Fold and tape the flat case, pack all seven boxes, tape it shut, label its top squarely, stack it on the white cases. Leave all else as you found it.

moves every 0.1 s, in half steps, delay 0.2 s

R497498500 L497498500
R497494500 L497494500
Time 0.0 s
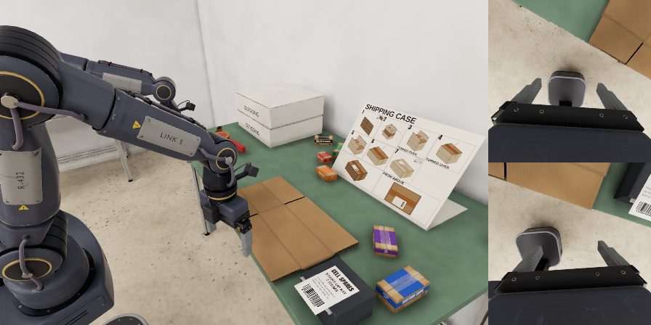C529 R479618373500600500571500430110e429511337 L434606465500600500571500430110e361520452

R497482500e502484501 L497482500e502484501
R497466500e502466501 L497466500e502466501
R497452500e500456500 L497452500e500456500
R496448499e497456497 L496448499e500458500
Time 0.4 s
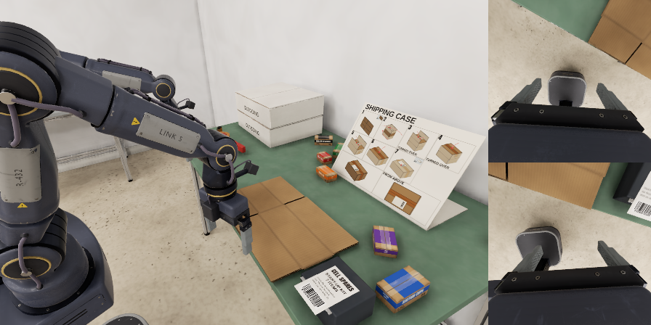C529 R479616373500600500571500430110e429510336 L434604465500600500571500430110e361519452

R498448499e497456497 L498448499e500456500
R498454499e502458501 L497456500e502458501
R499454502e502456501 L497456500e502458501
R497456500e502458501 L497458500e502458501
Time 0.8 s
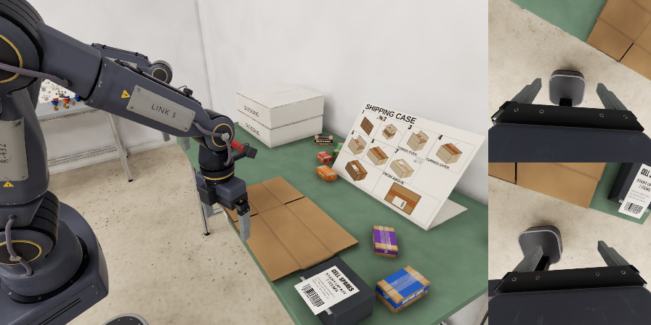C529 R479605373500600500571500430110e428501336 L434593465500600500571500430110e361510452

R497456500e502458501 L497456500e500458500
R497462500e503460503 L497462500e503460500
R497474500e509466505 L497474500e504468501
hold
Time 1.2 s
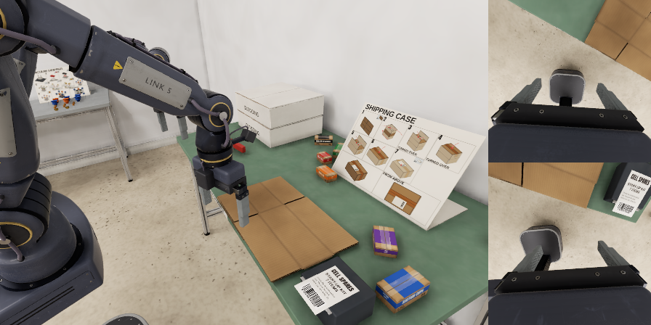C529 R479596373500600500571500430110e428491336 L434584465500600500571500430110e361500452

hold
hold
hold
hold
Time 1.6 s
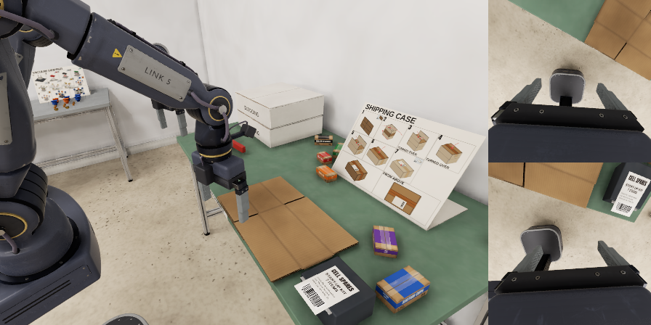C529 R479594373500600500571500430110e429487337 L434582465500600500571500430110e361496452

R500512516502500501500 L487516503498482499460
R502530533505500504500 L477536509498462499460
R506548552506500505500 L466560516498440499460
R511560566508500506500 L458574520498426499500
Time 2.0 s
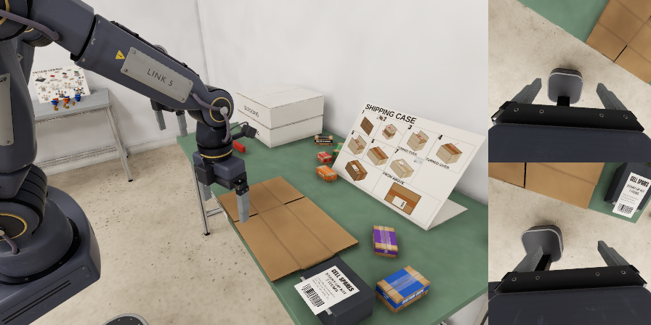C529 R480596375499600501571501430110e430488337 L432585466500600499577499437110e361496452

R510568573509500508500 L454582521498418499460
R510568573511500509500 L454584521497416497471
R511566571511500509500 L454584521496414499500
R510564570509500508500 L454584521496414499500
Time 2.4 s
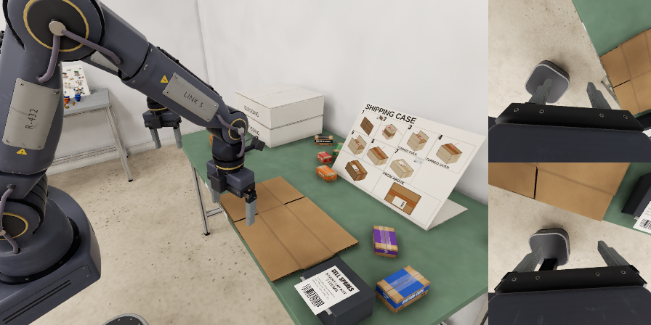C529 R482609389493600507571510430110e443495345 L424601470501600499599498486063e362497452

R507552558508500506500 L454582521496416499500
R504536539506500505500 L455578520497420500500
R502518520 L460564517497434500500
L473544511497454500500
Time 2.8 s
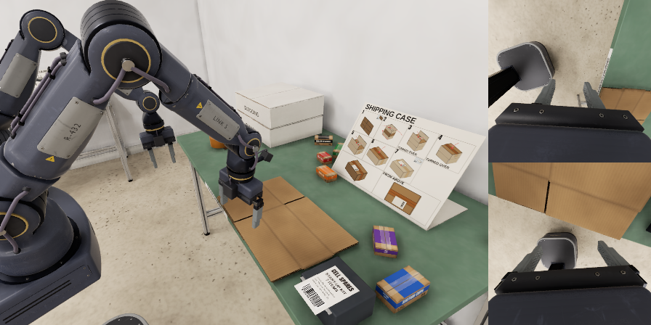C529 R485622402487598513570518431110e455507354 L415620475503600497588499548056e366501453

L484522507498476499500
hold
L498498499500500500500
hold
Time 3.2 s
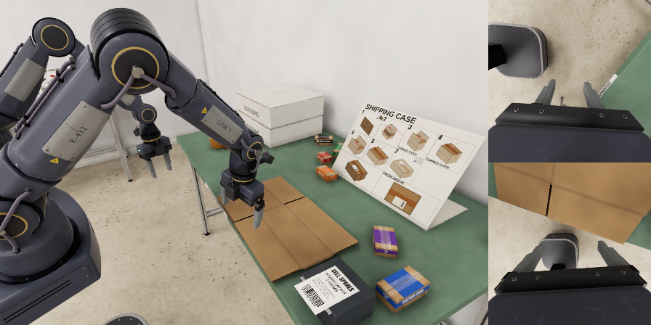C529 R485624404486598513570519431110e457509355 L410628477504600496570500571056e370505455

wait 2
R497496500
L496498499
R496496499
hold
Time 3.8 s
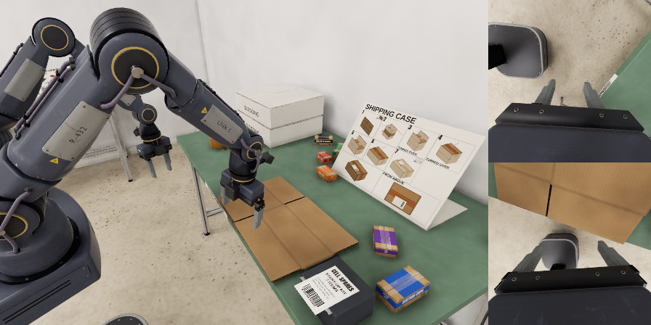C529 R485624404486598514570519431110e457509355 L411628477504600496570500571056e370505455

hold
hold
B503500497
B511502490
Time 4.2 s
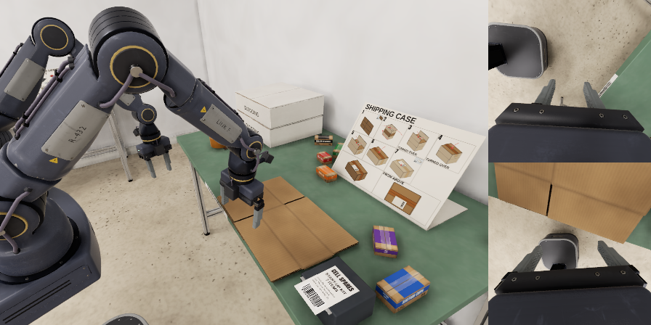C529 R485624404486598514570519431110e457509355 L410628477504600496570500571056e370505455

B524504480
B536505469
B546506460
B554507453
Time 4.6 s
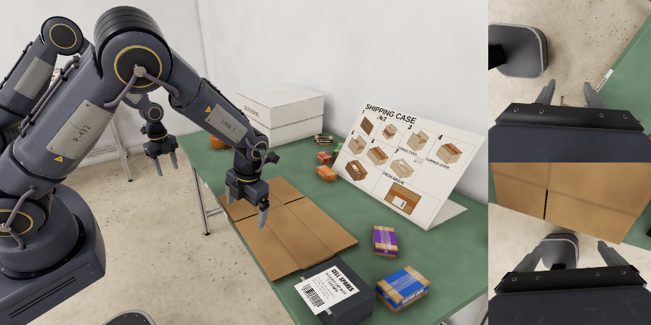C529 R490623403487598514567519428110e459509356 L419628480504600496573500568056e376505459

B560508448
B561508447
B562508446
B557507451
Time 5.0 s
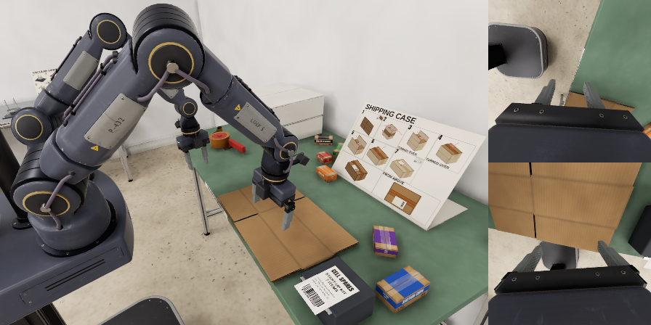C529 R510623401490598516554519418110e473509359 L453628488503600495583500555056e409505475

B552507455
B544506462
B533504472
L496496499 B521503482
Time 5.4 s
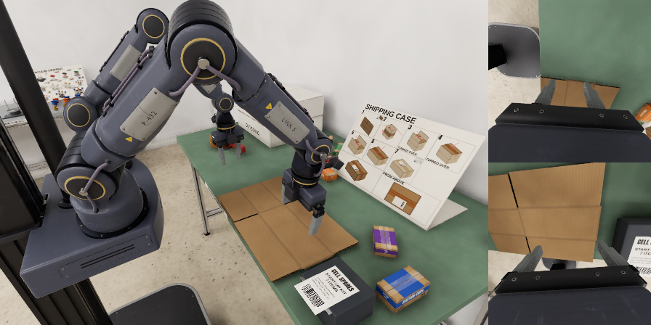C529 R527624396492598517543519412110e484509359 L481628490502600495590500544056e435505482

hold
hold
hold
hold
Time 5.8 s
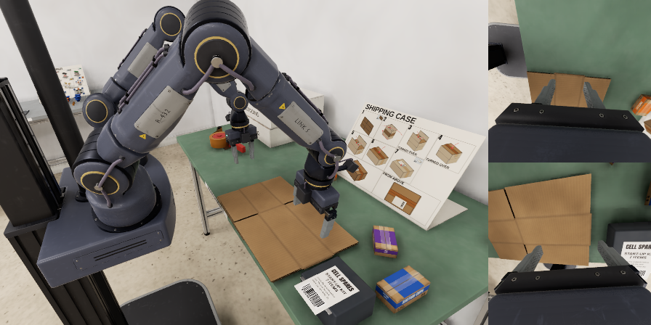C529 R530624394492598518540519410110e486509359 L488628490502600495591500541056e442504484

R502504501 L500502503
R499520502 L495512509
R499542502 L492526516
R500572503 L490544528
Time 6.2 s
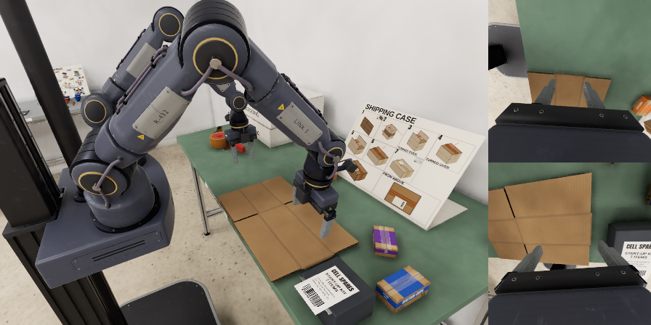C529 R530624394492598518540519410110e487509359 L488628490502600495591500541056e442505484

R500592503500502500500 L488556537
R499592504 L488560539
R499576504 L487560538500502500500
R496552505 L487556531
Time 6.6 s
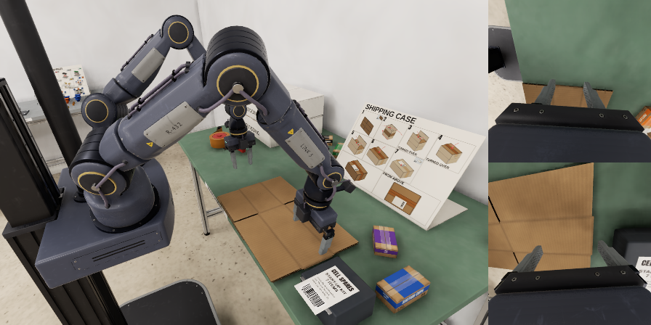C529 R531643395492598518539519410110e496522361 L485640497502600495591500541056e447513490

R495526506 L491550521
R491504514507500504500 L495540509
R488492524518500507500 L500534500
R482488534524500509500 L501524496
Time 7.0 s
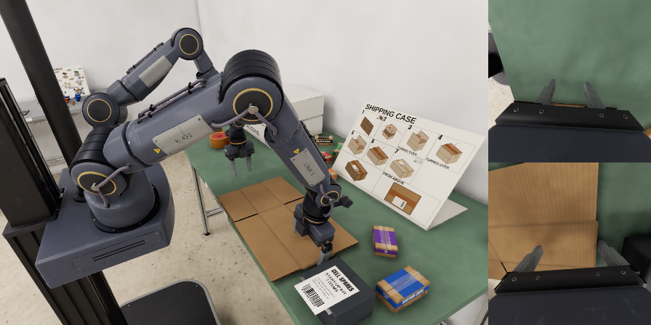C529 R530651397491598519539521411110e499528362 L484651502502600495592500540056e451521495

R478486542525500510500 L501514496
R480486543524500512500 L498506499
R482488537521500509500 L498500499
R486490527515500507500 L501500493
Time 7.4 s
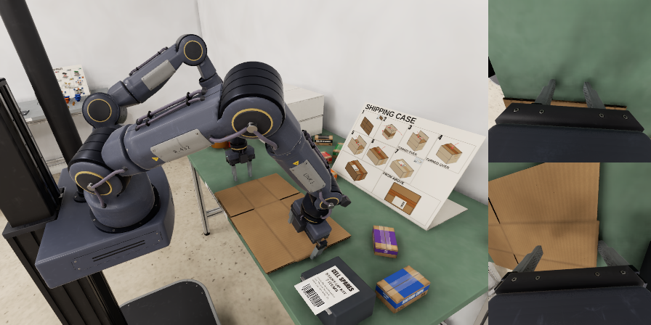C529 R527649403485593534537537415110e498531355 L484655501502600495592500540056e452524495

R489490517507500504500 L503498487
R494482511 L502498491
R495470509
R494454511 L500500497498500499500
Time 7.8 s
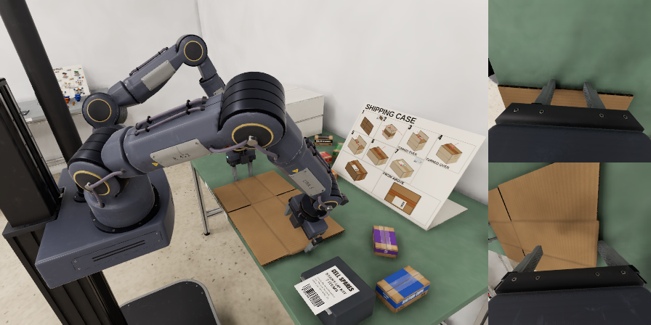C529 R525647408481589542536546419110e498533352 L485655500502600495592500540056e453525494

R491442514 L500500497497500497500
R487432523500500500500 L498498499
R485426531 L498498499496500499500
R478422542500500500500 L498498499494500498500
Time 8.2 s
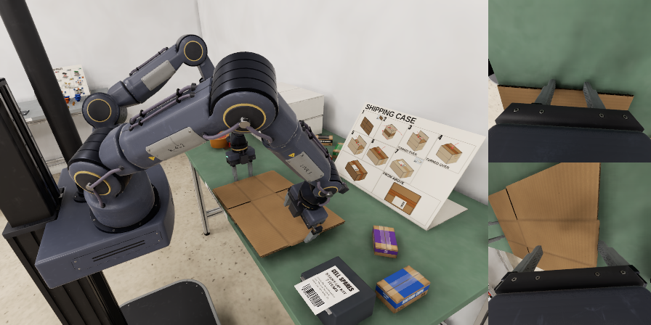C529 R525637409482589541536545418110e496527352 L485655500502600495591500540056e453525494

R472422552 L500498497493502496500
R469426560 L499498494482502493500
R469432563500498500500 L498496496472500487500
R468442567496500499500 L498496499466500485500
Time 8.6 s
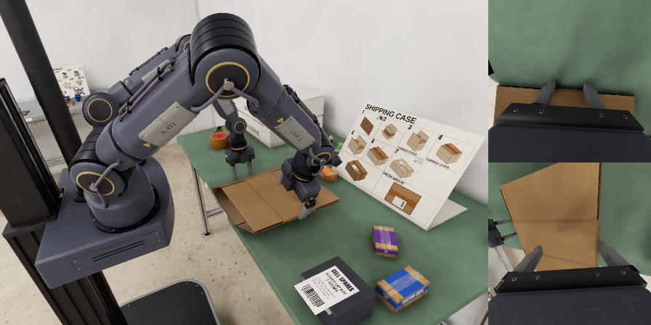C529 R521621417483590540536543417110e490514356 L484655501504600491592500540056e452525498

R466450573491500495500 L499496502466500485500
R463460576488500495500 L500496500464500484500
R462470577488500495500 L498496499463500482500
R461478582488500495500 L500496497458500481500
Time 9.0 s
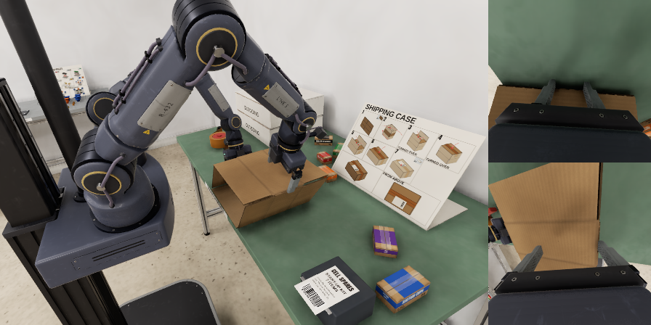C529 R514609433485593534537537415110e483503368 L484654501515592465592500540055e438531523

R461486582488500493500 L500496497456500481500
R462498580488500493500e494500573 L498496499454500480500
R464506574489500494500e497506570 L497496500457500480500
R472510562493500496500e496510567 L497496500464500484500
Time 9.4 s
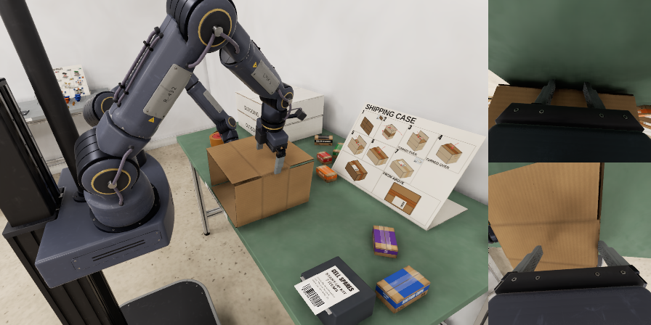C529 R507606448489596525538528412110e481500380 L485654501525577442592501540056e427542537

R476512548494500498500e497510554 L499496502472500487500
R487510525 L498498499484498492500
hold
L498498496500500500500
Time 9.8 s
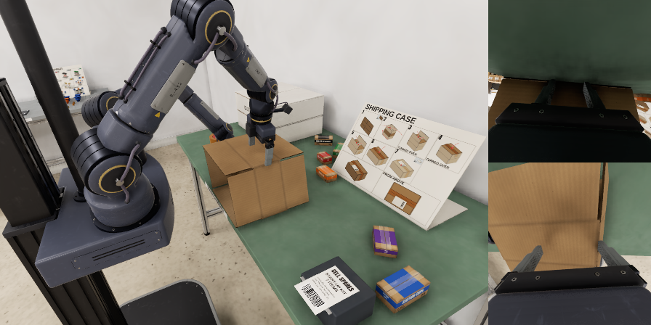C529 R502607461492598519539520410110e479501394 L484653502533557425592500540056e417557545

L500498497
hold
hold
hold
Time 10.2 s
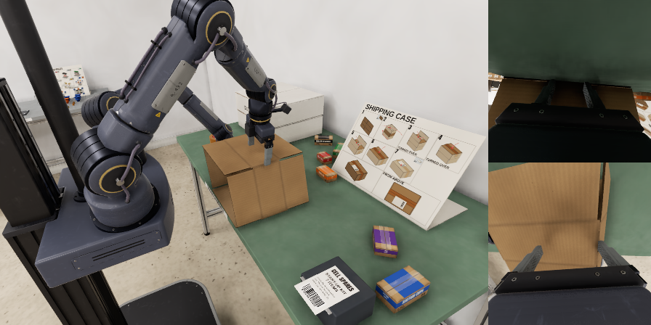C529 R502608461492598519539520410110e479502395 L484653502533556424592500540056e416558545

L501500496
hold
L499500494
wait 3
L494488508
L488472524e481484508
L481452542503500503500
L476434551509500505500
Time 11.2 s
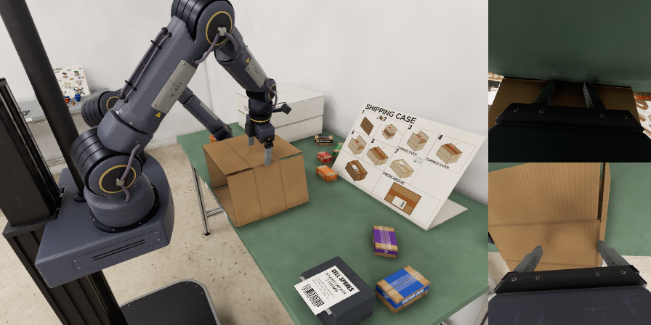C529 R502608461492598519539520410110e479502395 L484652502533556424592500540056e415558546

L474418554519500508500
R497504500500500500500 L476406551525500510500
R489514520494500498500 L477400546527500512500
R480526543487500494500 L478400542524502512500
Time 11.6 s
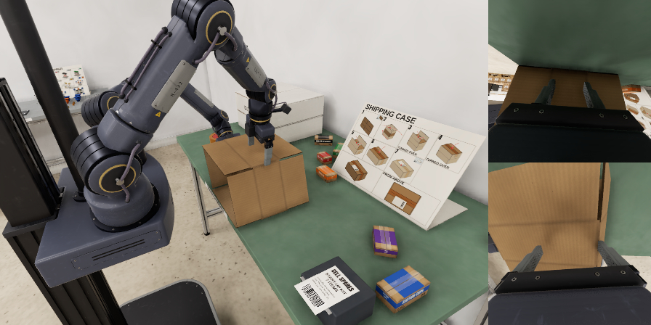C529 R502608461492598519539520410110e479501395 L479639513531563429592500540056e410543546

R473540558481500492500 L481396539522502511500
R470546561482500490500 L484396536518500510500
R475542549489500494500 L487418525512500507500
R481534536 L492438516507500504500
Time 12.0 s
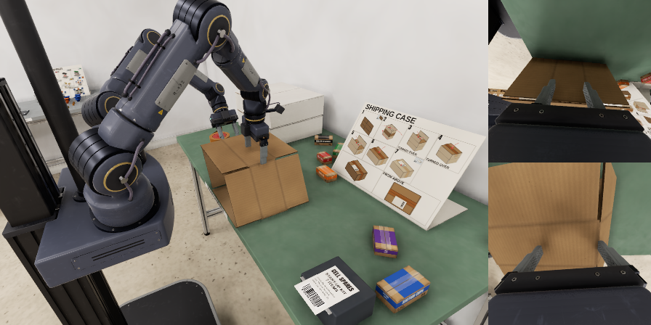C529 R497614472496600507540508409110e476507413 L475615523525578443592500540056e405514534

R489520520500500500500 L495466506504502501500
R495510509
hold
hold
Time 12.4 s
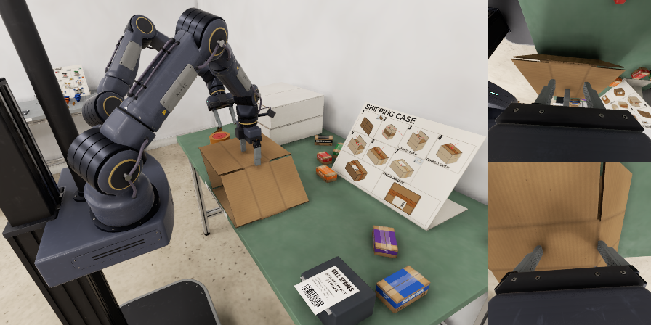C529 R494619479498600504540504408110e474510420 L473604527523582447592500540056e403509531

L500498497
hold
hold
hold
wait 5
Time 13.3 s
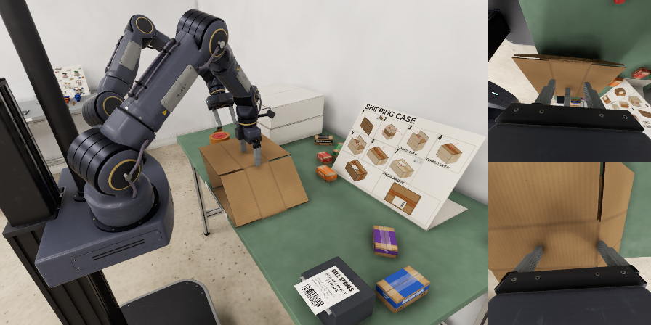C529 R494620479498600504540504408110e474511420 L473604527523582447592500540056e403509531

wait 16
R499500494
hold
hold
hold
R507486479
R516470459504500501500
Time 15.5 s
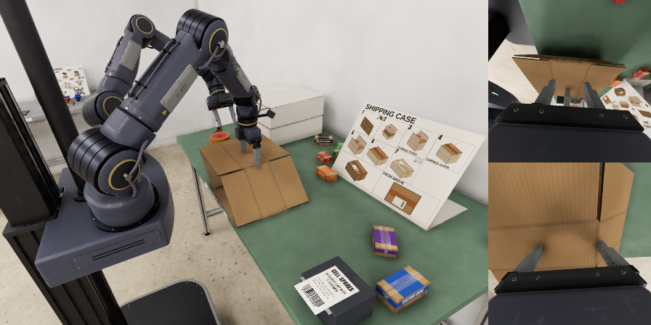C529 R494620479498600504540504408110e474511420 L473604527523582447592500540056e403509531

R529454436513500506500
R535446420522500511500
R542450405524500512500
R538462407522500511500
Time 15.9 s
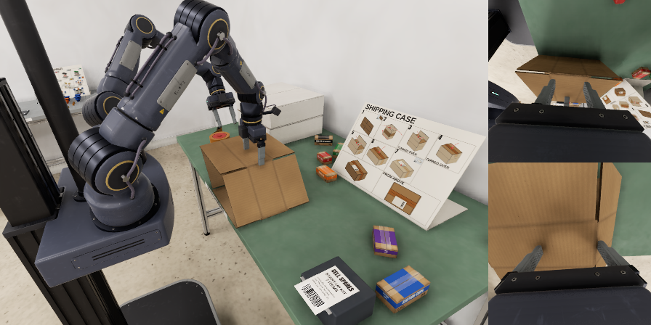C529 R500611467494599513540514409110e478503403 L473604527523582447592500540056e403509531

R531476425519500508500
R521486450515500507500
R519484456
R521476450
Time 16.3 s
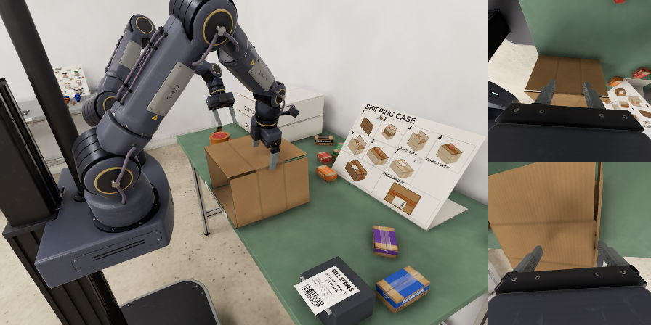C529 R506606452489596526539528412110e481501386 L473604527523582447592500540056e403509531

R522470445
R522468445502502501467 L498500496500500497522
R518462460507510501500 L503510490498504483500
R511458471514518501500 L507522479498510465500e469526529
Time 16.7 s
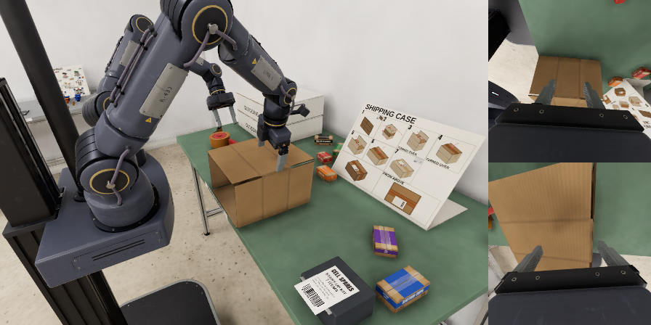C529 R511600440488595528538531413110e479498373 L473604527523581447592499540056e403509531

R518466447523532503500 L511536468502516442500e448548548
R530478413533544507500 L515546460504520423500e428580565
R536490397538546511500 L517548457508518415500e413616574
R538504397538546513500 L517550457512512414500e399656572
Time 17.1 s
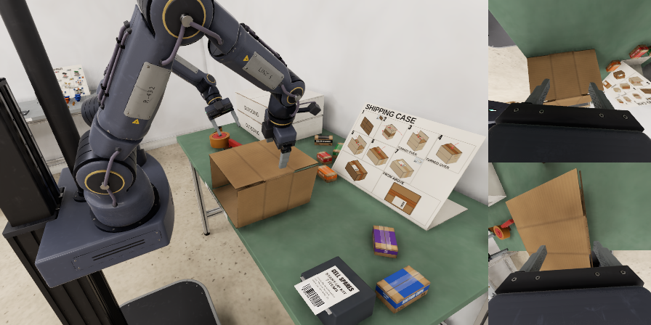C529 R514594431492591542521542412086e474495364 L475610522542571444590471531078e396514537

R533532413538544513500 L515546460518506416500e393690554
R526562431538540516500 L514544465522502417500e393716529
R518586460540538520500 L514542465528496416500e407724493
R509602486543536523500e554628407 L512542463529490418500e427716463
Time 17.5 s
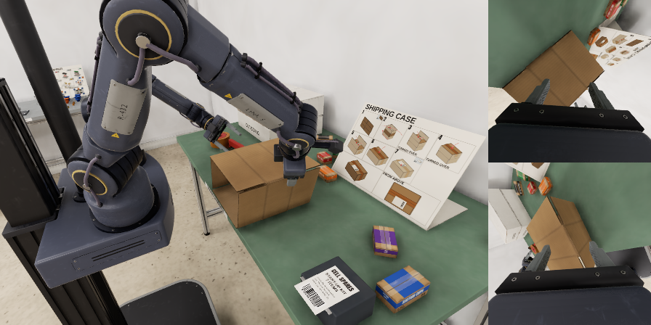C529 R522597411503574567489566426077e470499345 L479621513573540444558420518078e377545551

R503610500545536524500e546658403 L508536468526486434500e447682445
R502604501544532526500e530668416 L505526478520488454500
R500586503538526523500 L502514488512492473500
R500564503527518517500
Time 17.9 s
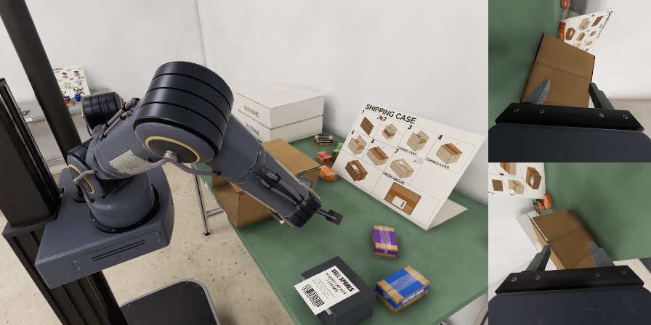C529 R524619409512551585460581457077e480524326 L481629506589506454508400503078e360589545

R499536502516510508500 L497500500501500498500
R497512500
hold
hold
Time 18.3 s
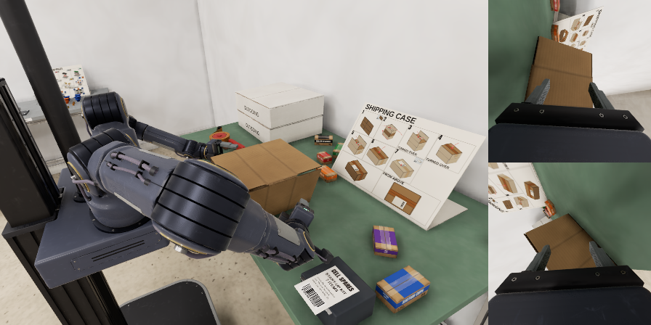C529 R524631409518536591447582478077e481550317 L482631505590500456500400500078e358599540

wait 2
L497498500
R499498502
hold
L499500502
R497498500
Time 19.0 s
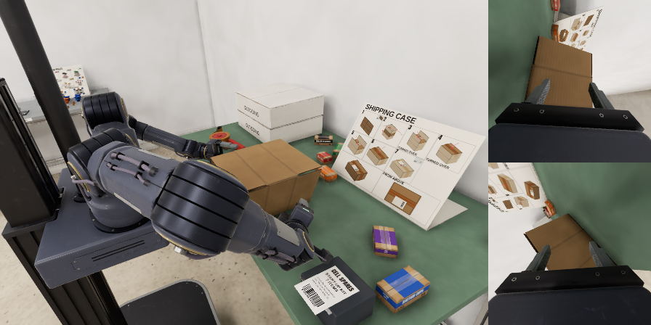C529 R524631409518537591448582477077e481549317 L481631506590500456500400500078e358598541

hold
R493498512 L501496496
R484496538 L510490488
R476494561501500496500 L515490481
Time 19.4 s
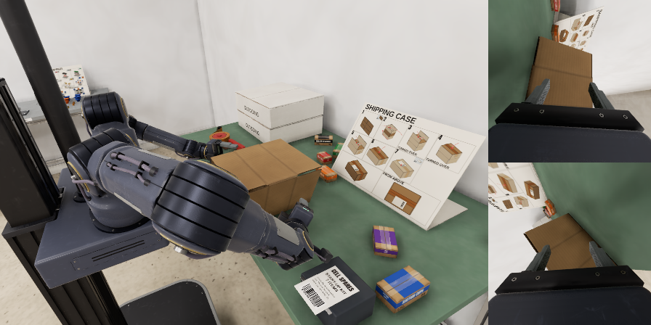C529 R524631409518537591448582477077e481549317 L481631506590500456500400500078e358598541

R470494568506500484500 L515494479
R468494564513498469500 L508494481
R469494560520500457500 L503494487
R473492555522500451500 L501496493
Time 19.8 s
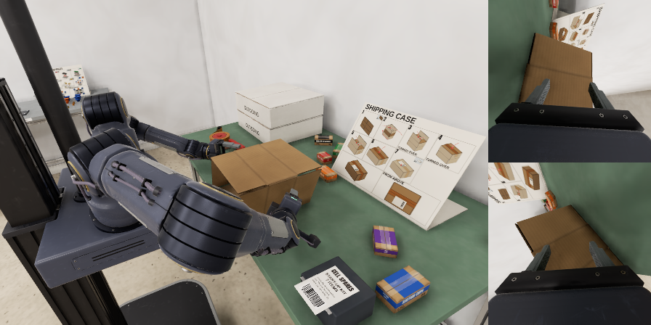C529 R519630422520533592454587479077e482556316 L485630502590500456500400500078e360600540

R477492546521500453500 L501498496
R481496539519500458500 L501498496
R485498531515500469500 L499498494
R487500523509500479500 L501498493
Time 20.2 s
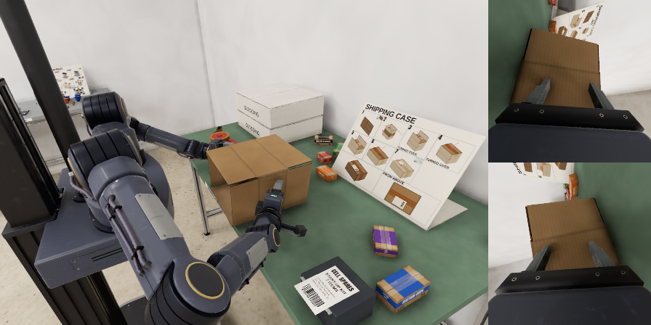C529 R514629433528510596487599494077e471586312 L485629501590500456500400500077e360601540

R491500514 L501498493
R490500512
L502498488
hold
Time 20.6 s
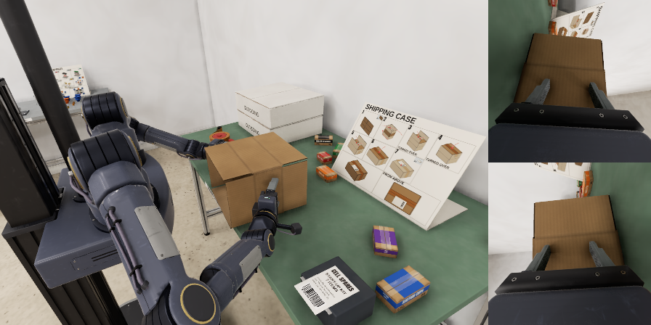C529 R513629437529500596500600500077e466599314 L485629501590500457500400500078e360601540

hold
R492484509498498506500 L505484488496504507500
R492468509493498515500 L507468488493506515500
R495450506490500525500 L511450486490506525500
R496442505486502535500 L514442486486506535500
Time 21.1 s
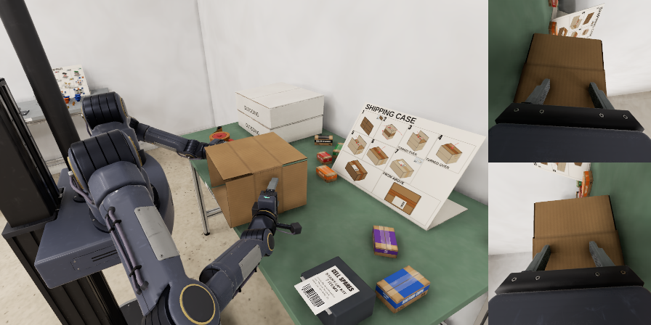C529 R513628437530502595498600499077e466598314 L485628501590501457502400501078e360600541

R495440503483502543500 L517440486483508543500
R495444503480502546500 L517444486480510546500
R495450503482502547500 L518450484479510547500
R493458505482502547500 L518456484480508549500
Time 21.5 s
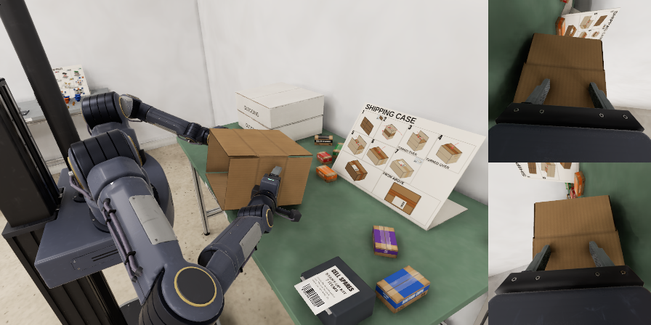C529 R513618436530518594474596490077e470584311 L488618501586519453526404510078e368577550

R493466505482502550500 L518464484480508549500
R493474505483502548500 L517472483482508547500
R496480505483504548500 L518480484482510547500
R496486505483504548500 L518486484480510549500
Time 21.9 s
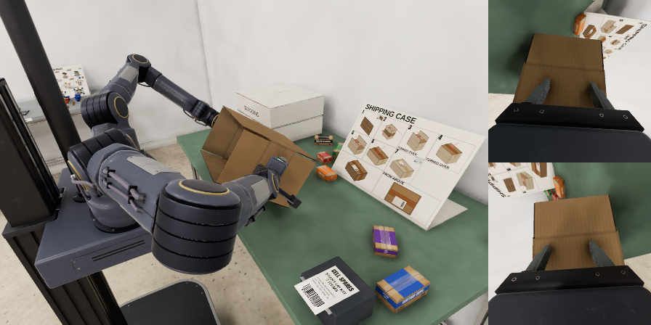C529 R514610434522540589441578479077e481548317 L491610501574540446559422521078e387539550

R497496503485504550500 L517498483482508550500
R497504503486504551500 L515508481485508550500
R496514502485506550500 L515518481485508550500
R496524502485506550500 L515526481483508548500
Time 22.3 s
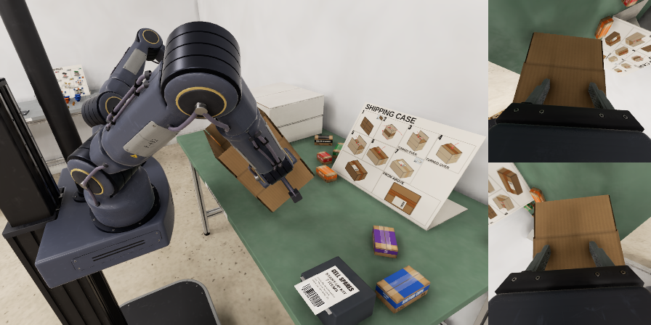C529 R514608433506558581415546474077e484512347 L495608500551558436585454526078e411519535

R495530503489504545500 L514532483484506544500
R493532505492504540500 L511534483487504538500
R493526505494502529500 L507530482490504528500
R495520506496502520500 L504524485493502518500
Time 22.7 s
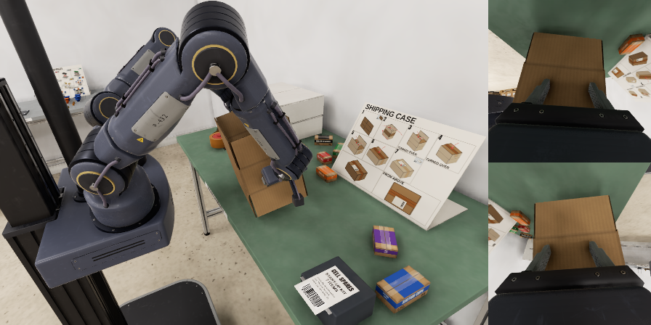C529 R515614432491565576404516475077e487511357 L497613500529564429595484525078e423522530

R496508505 L502512491495502509500
R497500497 L500502497
R500494490 L495496506
R504490480 L492490519
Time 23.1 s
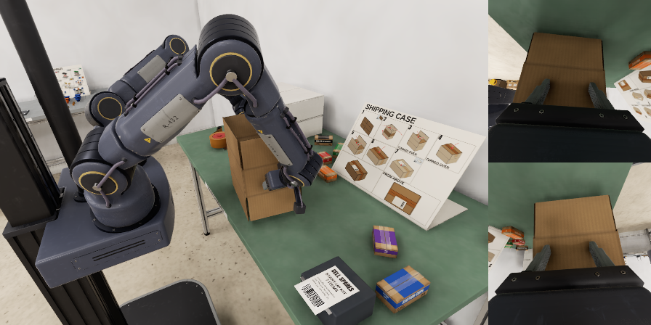C529 R514619431482565574403500476077e491515362 L498619499518565426597500524078e431528528

R507476469 L490478531
R508466468 L490468531
R505474478 L492474519
hold
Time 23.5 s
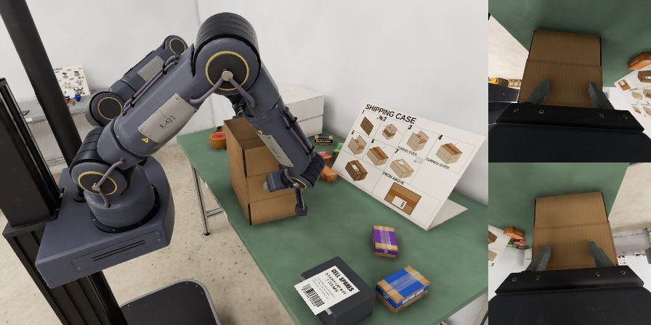C529 R515617427482565574403500476077e490513360 L497617503518564426597500524078e429528529

L499498502
hold
R497494500498500499533 L498496499500500500493
R498474499496494492500 L493482496503500500500
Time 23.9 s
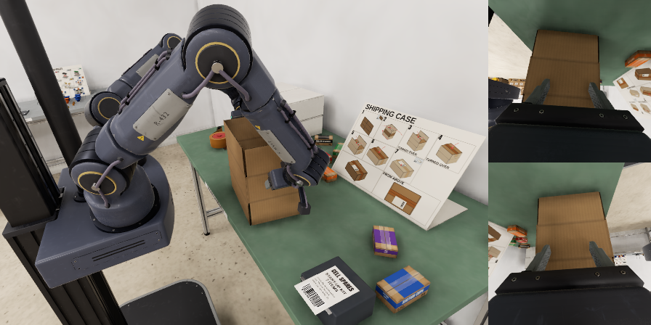C529 R516614424482565574403500476077e488511359 L497613505518564425597500524078e428526529

R500448497494486482500 L487462497504500501500
R498418496489476473500 L478440498504500501500
R498396496484470466500 L471426497506500502500
R498384496482466462500 L470416496509500502500
